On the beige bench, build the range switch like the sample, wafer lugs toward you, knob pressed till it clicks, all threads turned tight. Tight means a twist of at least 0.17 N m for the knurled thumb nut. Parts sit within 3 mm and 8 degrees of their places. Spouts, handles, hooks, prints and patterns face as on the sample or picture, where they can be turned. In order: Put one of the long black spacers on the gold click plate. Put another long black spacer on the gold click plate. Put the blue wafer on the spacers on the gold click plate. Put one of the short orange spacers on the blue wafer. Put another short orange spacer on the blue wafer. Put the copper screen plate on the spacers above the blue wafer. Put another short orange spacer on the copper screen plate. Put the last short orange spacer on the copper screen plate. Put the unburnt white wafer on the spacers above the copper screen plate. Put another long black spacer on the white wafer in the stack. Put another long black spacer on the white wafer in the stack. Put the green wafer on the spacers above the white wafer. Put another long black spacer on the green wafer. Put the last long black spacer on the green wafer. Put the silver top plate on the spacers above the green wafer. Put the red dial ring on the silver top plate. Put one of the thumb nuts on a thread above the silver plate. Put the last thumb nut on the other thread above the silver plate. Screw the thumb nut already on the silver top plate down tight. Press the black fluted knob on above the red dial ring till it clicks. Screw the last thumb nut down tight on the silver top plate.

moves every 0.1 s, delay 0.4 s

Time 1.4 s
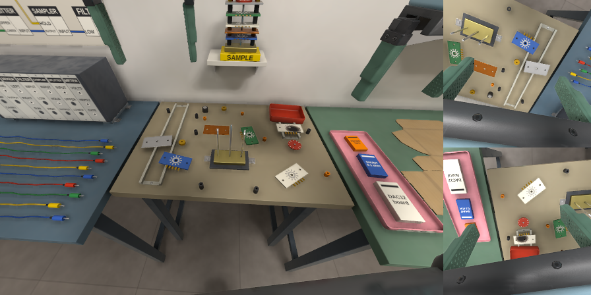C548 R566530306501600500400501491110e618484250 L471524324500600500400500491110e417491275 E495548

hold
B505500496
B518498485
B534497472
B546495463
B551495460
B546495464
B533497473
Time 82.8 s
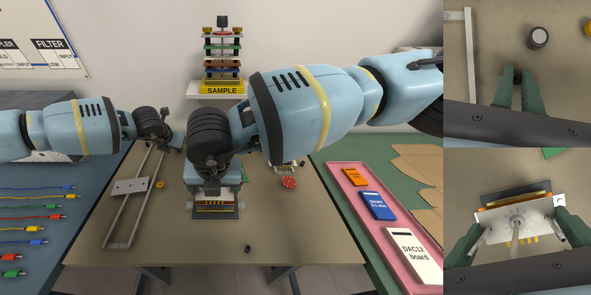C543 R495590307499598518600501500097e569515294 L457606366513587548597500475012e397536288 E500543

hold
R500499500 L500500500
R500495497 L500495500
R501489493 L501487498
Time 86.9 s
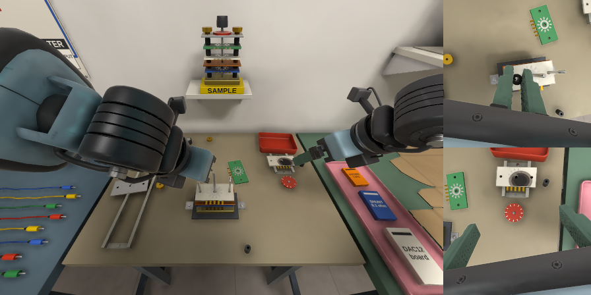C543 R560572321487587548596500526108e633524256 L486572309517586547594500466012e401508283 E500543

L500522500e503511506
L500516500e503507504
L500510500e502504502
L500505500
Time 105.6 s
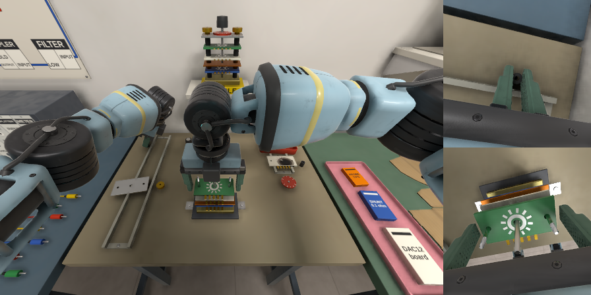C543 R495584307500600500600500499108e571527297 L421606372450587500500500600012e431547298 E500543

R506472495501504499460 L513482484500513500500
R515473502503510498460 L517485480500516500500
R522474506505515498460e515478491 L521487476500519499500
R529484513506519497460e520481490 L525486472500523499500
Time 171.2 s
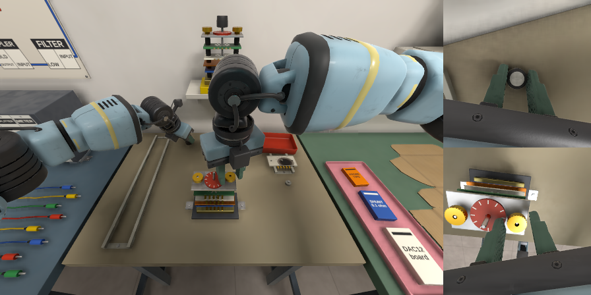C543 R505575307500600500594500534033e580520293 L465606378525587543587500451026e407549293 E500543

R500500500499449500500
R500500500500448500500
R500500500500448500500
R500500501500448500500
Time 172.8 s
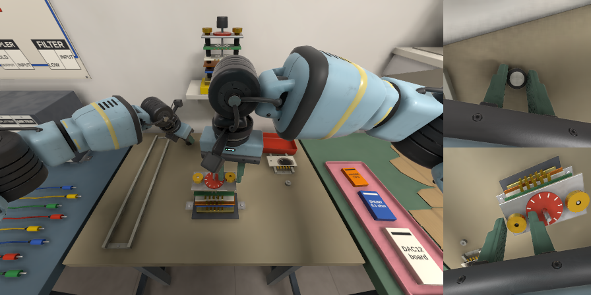C543 R505575307500600500400500507030e580532296 L465606378525587543587500451026e407549293 E500543

R500500500500452500500
R500501500500470499500
R500500500500489500500
R499500500500498500500
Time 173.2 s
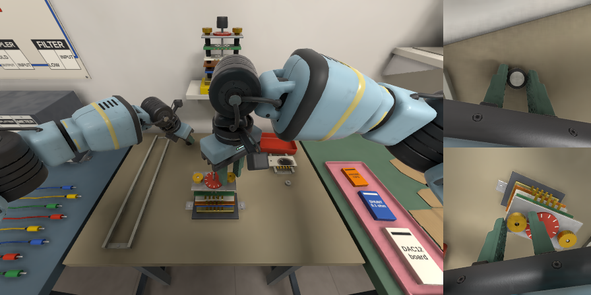C543 R505576307500600500424499435030e580534296 L465606378525587543587500451026e407549293 E500543

R500500500500500500490
hold
hold
hold
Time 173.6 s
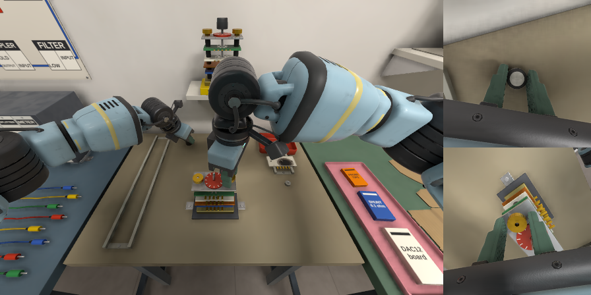C543 R505576307500600500461500408030e579535297 L465607379525587543587500451026e407549293 E500543

hold
hold
R500500500500504500500
R500500500500522500500
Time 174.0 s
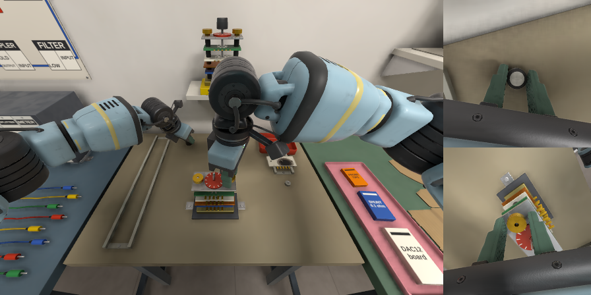C543 R505576307500600500461500408026e579535297 L465607379525587543587500451026e407549293 E500543

R500500500500543500500
R500500500500553500500
R499500500501555500500e501492499
R499500500501555500500
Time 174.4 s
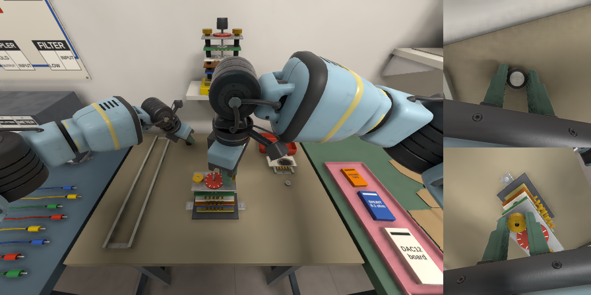C543 R505576307500600500449500414023e579535296 L465607379525587543587500451026e407549293 E500543

R500500500500555500500
R500500500500555500500
R499500500501554500500e501492499
R499500500501555500500
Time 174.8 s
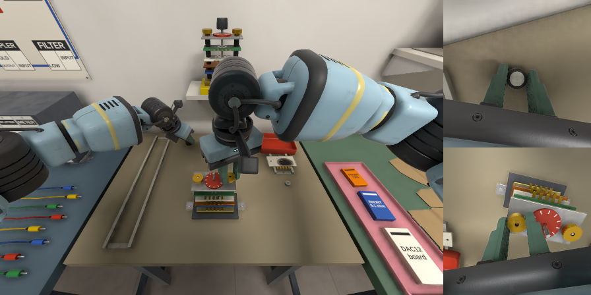C543 R505576307500600500406500467023e579533296 L465607379525587544587500451026e407549293 E500543

R499500500500555500500
R499500500500555501500
R499500500501555501500e501491498
R499500500501555500500
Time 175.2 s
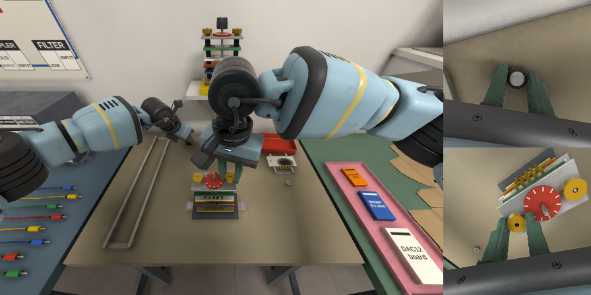C543 R505576307500600500416500554023e580530296 L465606378525587544587500451026e407549293 E500543

R499500500501555500500
R499500500501554500500
R499500500501555500500
R499500501501555501500e500491498
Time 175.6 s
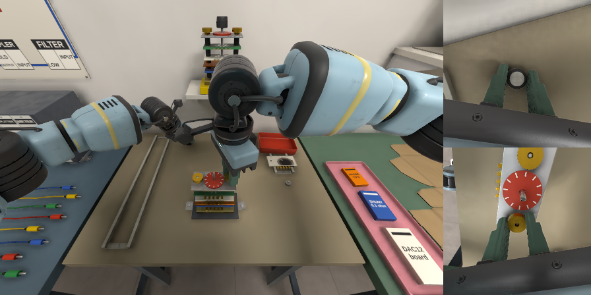C543 R505575307500600500472500596023e580527295 L465606378525587544587500451026e407548293 E500543

R499500501501555501500
R499500501501555500500
R500500501501555500500e500489497
R500500501501555500500
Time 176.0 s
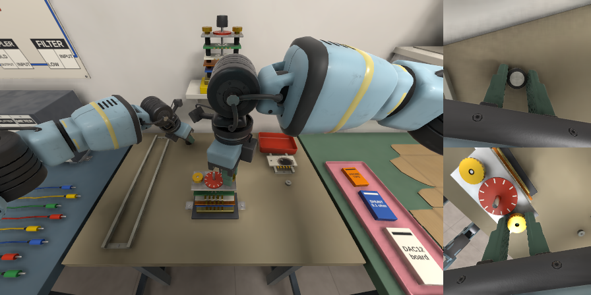C543 R505575307500600500558500581023e580523294 L465606378525587543587500451026e407549293 E500543

R500500501501555500500
R500500501501555500500
R500500501501555500500e499487496
R500500501501555500500
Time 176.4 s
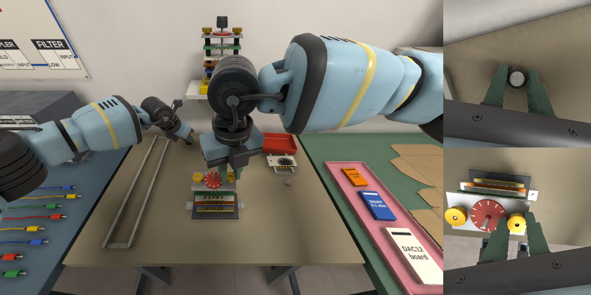C543 R505575307500600500599500514023e580519293 L465606378525587544587500451026e407549293 E500543

R500500501501555500500
R500500501501554500500
R500499501501551500508
R500499501501533500500e498489496
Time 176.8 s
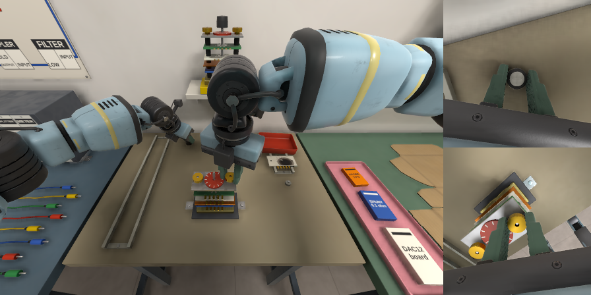C543 R505575307500600500578500437023e579515292 L465606378525587544587500451026e407549293 E500543

hold
hold
hold
R500501500
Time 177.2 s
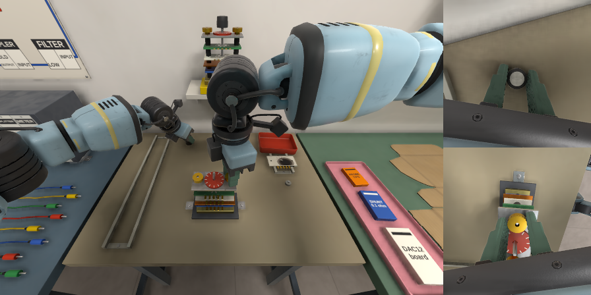C543 R505575307500600500524500403031e579512291 L465606378525587543587500451026e407549293 E500543

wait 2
R500500500
R500500500499497500500
R500500500499478500500
R500500500500458500500
R500500500500448500500
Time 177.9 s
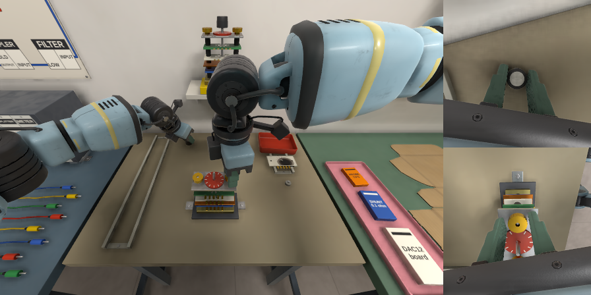C543 R505575307500600500520500402031e578510290 L465606378525587543587500451026e407549293 E500543

R500500500499446500500
R500500501499445500500
R500500501500445500500
R500501500500446500500
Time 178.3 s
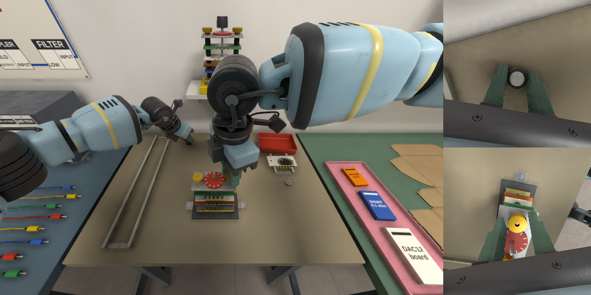C543 R505575307500600500558500418031e579514292 L465606378525587543587500451026e407549293 E500543

R500500500500446500500e500507502
R499500500499445500500
R500500500499445500500
R500501500500446500500
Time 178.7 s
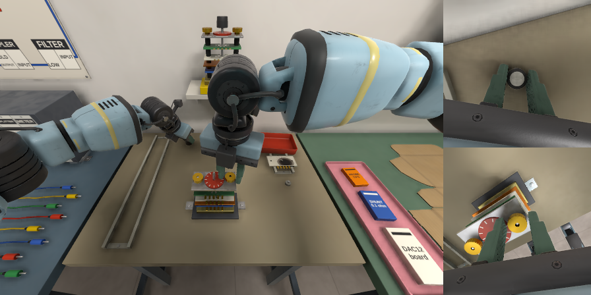C543 R505575307500600500599500485031e580519293 L465606378525587543587500451026e407549293 E500543

R500500500500446500500
R500500500500446500500
R500500501499446500500e499504501
R500500501499445500500
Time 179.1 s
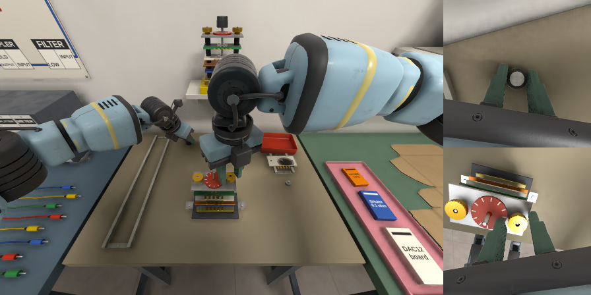C543 R505575307500600500579500561031e580523294 L465606378525587543587500451026e407549293 E500543

R499500500500445500500
R500500500500446500500
R500500500500446500500
R500501500499446500500
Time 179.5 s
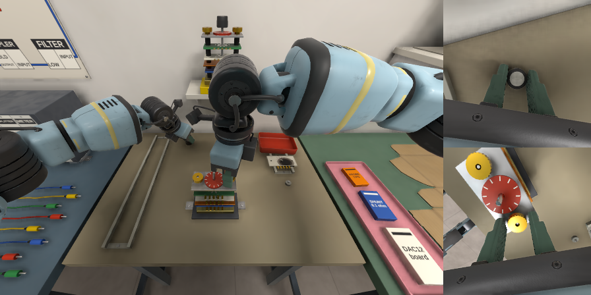C543 R505575307500600500511500599031e580525295 L465606378525587543587500451026e407549293 E500543

R500500500499446499500
R500500501500445499500e498504501
R500500500500445500500
R500500500499446500500
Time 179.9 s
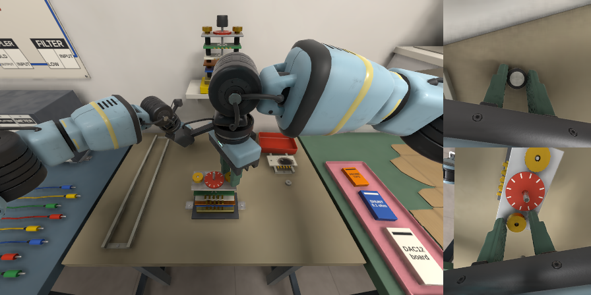C543 R505575307500600500444500583031e580528295 L465606378525587543587500451026e407548293 E500543

R500500500499446500500
R499501500500446500500e501502500
R500500500500445500500
R500500500500445500500
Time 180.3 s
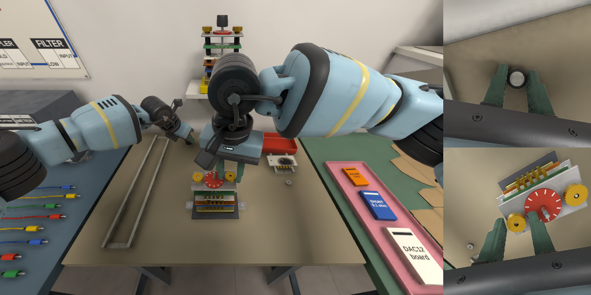C543 R505575307500600500400500507031e580531296 L465605378525587543587500451026e407548293 E500543

R500501500499450500500
R500500500500468500500
R500500501500488500500
hold
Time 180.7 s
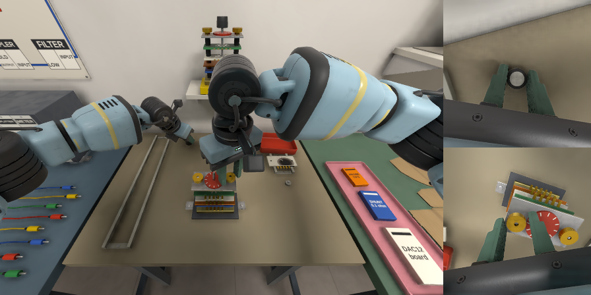C543 R505575307500600500426500433031e580534296 L465606378525587544587500451026e407549293 E500543

R500500500500500500489
R500500500
hold
hold
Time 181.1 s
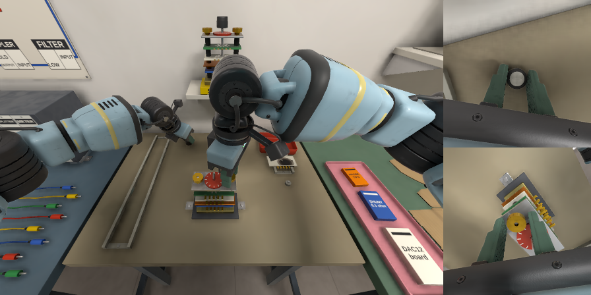C543 R505575307500600500457500410031e579535296 L465606378525587544587500451026e407549293 E500543

R500500500500504500500
R500500500500523500500
R500500500500543500500
R500500500500553500500
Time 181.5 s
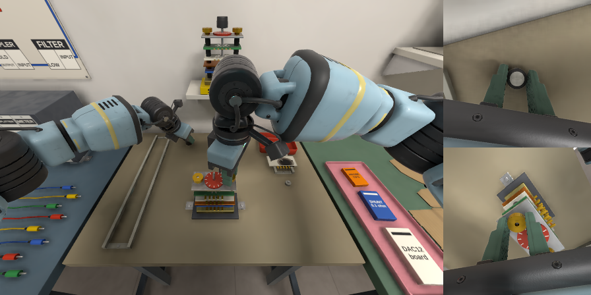C543 R505575307500600500457500410023e579535296 L465606378525587543587500451026e407549293 E500543

R500500500500555500500e500491499
R499500500500555500500
R499500500501555500500
R499500500501555500500
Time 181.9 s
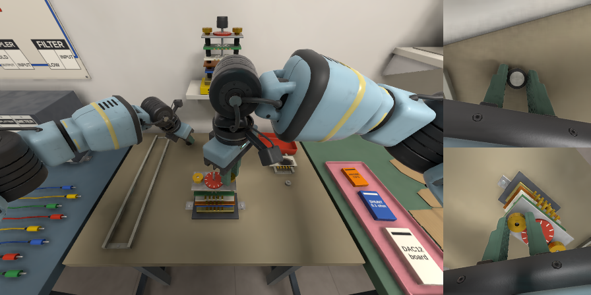C543 R505575307500600500424500435023e580534296 L465606378525587543587500451026e407549293 E500543

R499500500500555500500
R499500500500555500500e501493499
R499500500501555500500
R499500500501555500500
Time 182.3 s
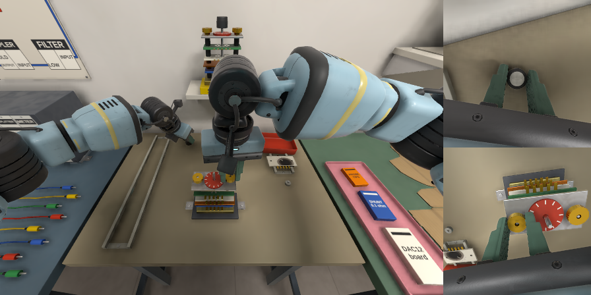C543 R505575307500600500401500511023e580531296 L465606378525587544587500451026e407549293 E500543

R499500500500555500500
R499500500500554501500e501491498
R499500500501555500500
R499500500501555500500
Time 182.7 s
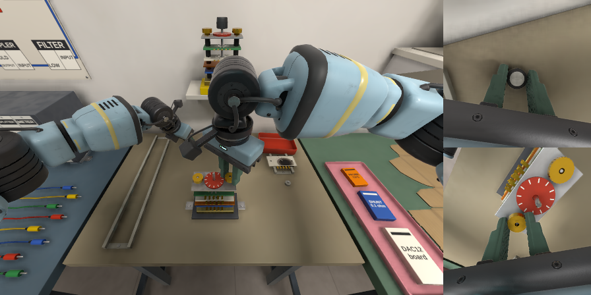C543 R505576307500600500432500573023e580529296 L465606378525587544587500451026e407549293 E500543

R499500500501555500500
R499500501501555501500
R499500501501555500500e501488497
R499500501501555500500
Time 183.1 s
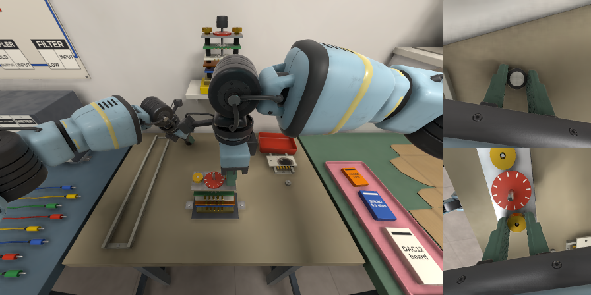C543 R505575307501600500516500599023e580525295 L465606378525587543587500451026e407549293 E500543

R499500501501555500500
R500500501501555500500
R500500501501555500500
R500500501501555500500e499487496
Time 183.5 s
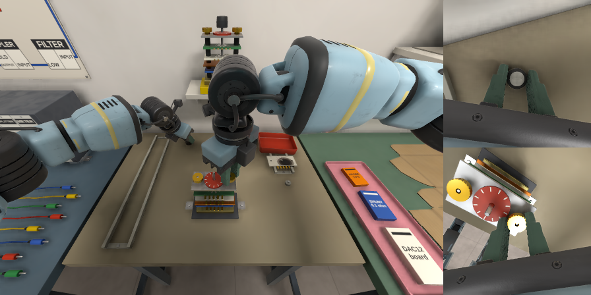C543 R505575307500600500583500556023e580521294 L465606378525587544587500451026e407549293 E500543

R500500501501555500500
R500500501501554500500
R500500501501555500500
R500500501501555500500
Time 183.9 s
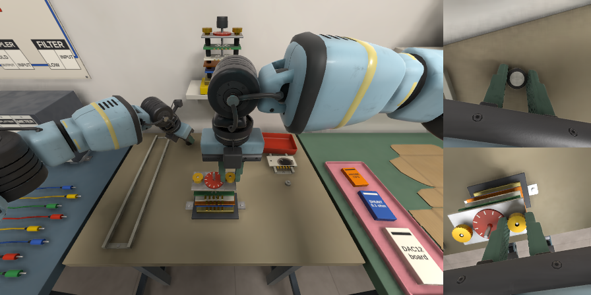C543 R505575307500600500598500479023e580517293 L465606378525587544587500451026e407549293 E500543

R500500501501551500508
R500500501501532500500
R500500500500512500500
hold
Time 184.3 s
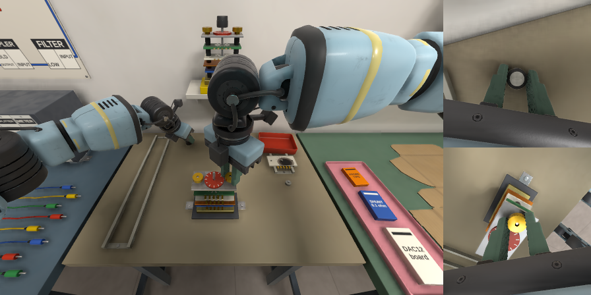C543 R505575307500600500552500415023e579513291 L465606378525587544587500451026e407549293 E500543

hold
hold
R500500500500477500500e499502501
R500500500500455500500
